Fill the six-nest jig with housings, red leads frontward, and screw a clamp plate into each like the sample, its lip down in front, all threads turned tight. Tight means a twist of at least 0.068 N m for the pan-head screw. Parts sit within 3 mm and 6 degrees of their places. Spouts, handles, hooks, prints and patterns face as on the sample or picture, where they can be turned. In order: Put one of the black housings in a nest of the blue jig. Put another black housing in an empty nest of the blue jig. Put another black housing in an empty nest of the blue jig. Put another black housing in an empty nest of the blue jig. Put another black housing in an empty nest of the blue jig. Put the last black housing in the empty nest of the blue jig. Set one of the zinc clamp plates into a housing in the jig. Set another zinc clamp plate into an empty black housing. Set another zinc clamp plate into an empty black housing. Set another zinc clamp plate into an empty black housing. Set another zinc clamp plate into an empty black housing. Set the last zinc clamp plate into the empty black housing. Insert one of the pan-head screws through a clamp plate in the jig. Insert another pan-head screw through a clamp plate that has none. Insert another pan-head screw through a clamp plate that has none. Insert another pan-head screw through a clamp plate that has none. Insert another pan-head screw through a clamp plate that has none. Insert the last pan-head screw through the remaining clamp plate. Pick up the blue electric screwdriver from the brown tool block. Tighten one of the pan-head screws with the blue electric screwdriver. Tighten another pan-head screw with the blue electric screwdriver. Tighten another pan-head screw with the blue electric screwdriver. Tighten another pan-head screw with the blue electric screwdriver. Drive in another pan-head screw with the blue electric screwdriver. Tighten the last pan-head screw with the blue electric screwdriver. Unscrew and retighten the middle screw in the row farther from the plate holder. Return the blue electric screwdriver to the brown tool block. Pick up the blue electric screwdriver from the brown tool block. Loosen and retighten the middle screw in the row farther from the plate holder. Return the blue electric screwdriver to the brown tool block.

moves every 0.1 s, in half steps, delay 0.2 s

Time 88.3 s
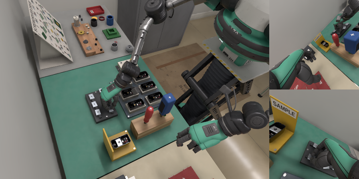C553 R492689362505599487408500462000t515536624i516555626m506544569r491540561l479540555e542614456 L564646307500600501598500519054t515488624i523419625m506419626r490460566l479460559e671576289

R509482504t501509497i502490496m500500497r499501497l500501498
R521472508t501506499i501494498m500500497l500501498
R538468509498500499500t500505499i500495498r499501499l500501499
R562474515m500501500r500501501
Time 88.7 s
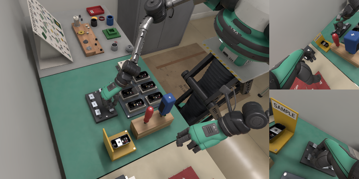C553 R492687363505599487408500462000t515536624i517555625m506544566r490541558l479540553e541613457 L564646307500600501598500519054t515488624i523419625m506419626r490460566l479460559e671576289

R582480520498500499500t501506498i501494498m500500501l500500501e502500528
R595480524496500498500t501508498i501493498e503500530
R593482523t501509497i501492497m500500499r500501499e505504527 Le474500494
R577488520499502497500t501510497i501490497l500501499e506508514
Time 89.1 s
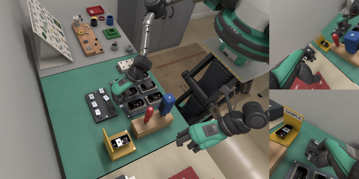C553 R506681366506599485407500462000t515536624i516555625m506544565r490541558l478541553e541613465 L564646307500600501598500519054t515488624i523419625m506419626r490460566l479460559e671576289

R556498514499502497500t501511496i502489496m500501498r500501498l500501498e505508503
R530510508
R514520503t501508497i501492497
R506514501t501505498i501495498l501500500
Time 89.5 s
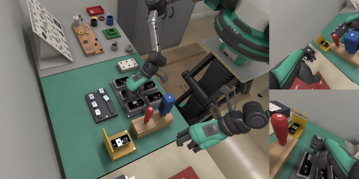C553 R520679369507598483407500463000t515536624i516555626m506545564r490542557l478542552e543613472 L564646307500600501598500519054t515488624i523419625m506419626r490460566l479460559e671576289

R502506501m500499502r500500501l501499501
Rt501505499r500499502l501499502
R504502502m500499503
hold
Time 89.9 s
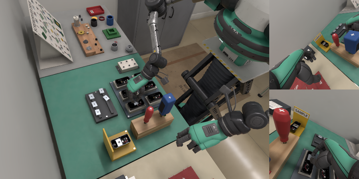C553 R520681369507598483407500463000t515535624i517555625m506545564r490542557l479541552e543615472 L564646307500600501598500519054t515488624i523419625m506419626r490460566l479460559e671576289

hold
hold
R500508504491502496500
R499518506481504493500
R501524507485504495500t501506498r500500501l500500501
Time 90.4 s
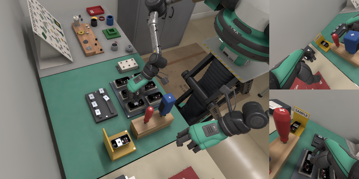C553 R521681369507598483407500463000t515535624i517554625m506544567r490542558l479541553e543615472 L564646307500600501598500519054t515488624i523419625m506419626r490460566l479460559e671576289

R502524505495502497500
R504520502
R503514499 L504502500
R504510500
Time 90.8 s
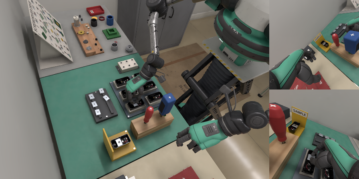C553 R520685370510596474406501465000t515535624i517555625m506544567r490542559l479541554e545617475 L564646308500600501598500519054t515488624i523419625m506419626r490460566l479460559e671576289

hold
R505504504
hold
hold
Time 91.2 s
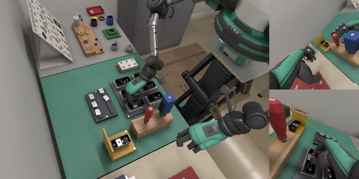C553 R521687369511596475406501465000t515535624i517555625m506544567r490542559l478541554e546618474 L564646307500600501598500519054t515488624i523419625m506419626r490460566l479460559e671576289

R503502504
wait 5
R504504502
hold
hold
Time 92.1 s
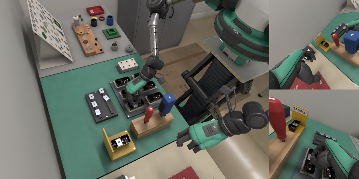C553 R521687370510596475406501465000t515535624i517555625m506544567r490542559l478541554e546618475 L564646307500600501598500519054t515488624i523419625m506419626r490460566l479460559e671576289

R503504504t501508498i501493498m500500499r500500499l500500499
R500504504i501492497m500500498r500501498
Rt501510497i501491496l500501498
Rt501509497i501492497m500501498r499501498
Ri501491497m500501498l500501498
Rt501511496i502490496r500501498
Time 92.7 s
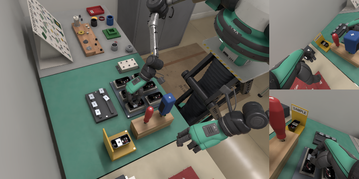C553 R520687370511596475406501465000t515535624i517555625m506544565r490542558l478541553e546618475 L564646307500600501598500519054t515488624i523419625m506419626r490460566l479460559e671576289

Ri502489496
Rt501508497i501493497m500500502r500499502l501499501
Rt500502499i499500499m500500504r500498507l501498505
R504502502t500498500i499505500m500499506r500498508
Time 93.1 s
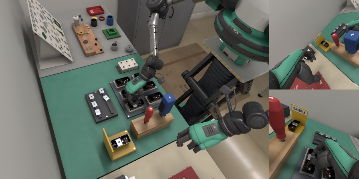C553 R520687370511596475406501465000t515535624i517555625m506545563r490543556l478542551e546618475 L564646307500600501598500519054t515488624i523419625m506419626r490460566l479460559e671576289

Ri499506500m500499508r500499504l500499504
Rt500497501i499506501r500500502
R504500502m500499504r500500502l500500502
R504492502i500501501m500500502
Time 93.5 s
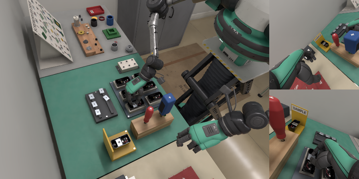C553 R520688370511596475406501465001t515535624i516558625m506544570r490541563l479540556e546618475 L564646307500600501598500519054t515488624i523419625m506419626r490460566l479460559e671576289

R501482503i500499500r500500502l500500502
R491472505500498500500t500501500r500499501
R479470506502494501500r500499501e482476491
R460480509504488502500e478472489
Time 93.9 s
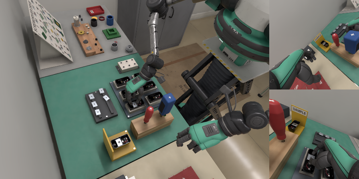C553 R520686370510596475406501465005t515532625i516561626m507544574r490541565l478540558e546617476 L564646307500600501598500519054t515488624i523419625m506419626r490460566l479460559e671576289

R439496515507484504500l501499501e480474486
R421504520509480504500e481474480
R412506521508476506500e480474472
R411506523508476506500e481476466
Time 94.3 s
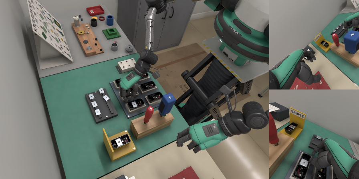C553 R512682372511597478409501458004t515533625i516560626m507544574r490540566l478540559e543612477 L564646307500600501598500519054t515488624i523419625m506419626r490460566l479460559e671577289

R418506522506478505500e483480458
R436508518506482505500
R454512513505488504500
R478518509503492504500
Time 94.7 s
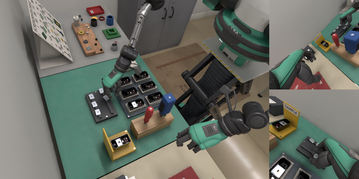C553 R492683377511598486418501443004t515533625i516560626m507544574r490540566l479539559e539606474 L564646307500600501598500519054t515488624i523419625m506419626r490460566l479460559e671576289

R496518505
R505512503
R507506504
hold
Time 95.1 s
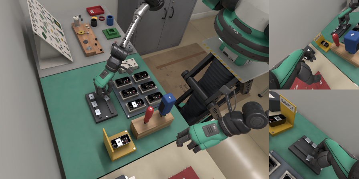C553 R485686378509599489422500438004t515533625i516560626m507544574r490540566l479539559e538605470 L564646307500600501598500519054t515488624i523419625m506419626r490460566l479460559e671576289

R506502501
hold
hold
hold
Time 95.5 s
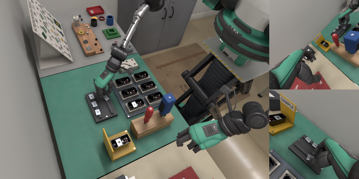C553 R485687378509599489422500438004t515533625i516560626m507544574r490540566l479539559e539606470 L564646307500600501598500519054t515488624i523419625m506419626r490460566l479460559e671576289

hold
hold
R506498501
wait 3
R507506504500502500500
R509510504
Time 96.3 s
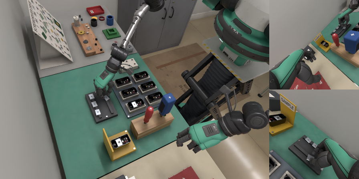C553 R485687378509599489422500438004t515533625i516560626m507544574r490540566l479539559e539606470 L564646307500600501598500519054t515488624i523419625m506419626r490460566l479460559e671576289

R508512502498502499500
R506510501
hold
hold
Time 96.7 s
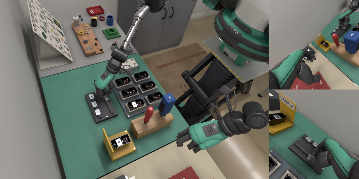C553 R485689378509599488421500439004t515533625i516560626m507544574r490540566l479539559e539607470 L564646307500600501598500519054t515488624i523419625m506419626r490460566l479460559e671576289

hold
Rt500506500i501494500
hold
Rt500506500i501494500
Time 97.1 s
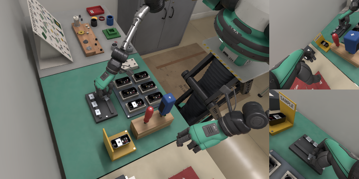C553 R485689378509599488421500439004t515533625i516560626m507544574r490540566l479539559e539607470 L564646307500600501598500519054t515488624i523419625m506419626r490460566l479460559e671576289

Rt500506499i501494499
Rt500505498
Rt500509496i501491496m500500498r500501498l500500498
Rt501512495i502487495m500500497r500500497
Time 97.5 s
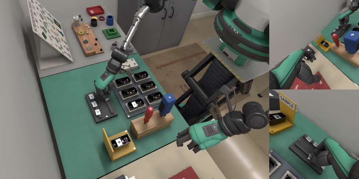C553 R485689378509599488421500439000t515538625i516556626m507544574r490540566l479539559e539607470 L564646307500600501598500519054t515488624i523419625m506419626r490460566l479460559e671576289

Rm500500497l501500497
Rm500500497r500500497
Rm500500497r500500497l501501497
Rm500500497r500500497
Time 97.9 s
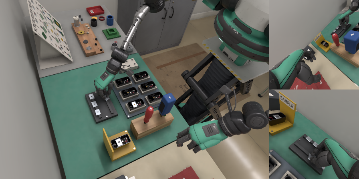C553 R485689378509599488421500439000t514537624i517556626m507544571r490540563l479539557e539607470 L564646307500600501598500519054t515488624i523419625m506419626r490460566l479460559e671576289

hold
Rm500500497r500500497l500500498
R505496503
R505490503
R512480503500502500500m500500497r500501498l500501498
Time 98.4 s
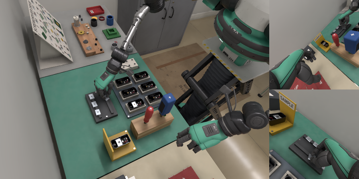C553 R485689378509599488421500439000t514537624i517556626m507544567r490540560l479540554e539607470 L564646307500600501598500519054t515488624i523419625m506419626r490460566l479460559e671576289

R523470507500506500500
R541472516500510500500
R563478522500516500500m500501499r499501499l500501499
R581482526498522499500e509504531
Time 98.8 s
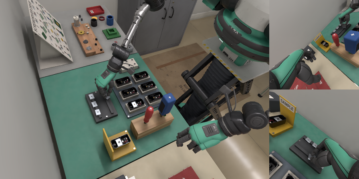C553 R487685378509599488420500440000t514537624i517556626m507544564r491541557l479541552e539606472 L564646307500600501598500519054t515488624i523419625m506419626r490460566l479460559e671576289

R592482529498526499500
R586486529499524497500r500502499
R571492523499518497500
R548502515498512499500
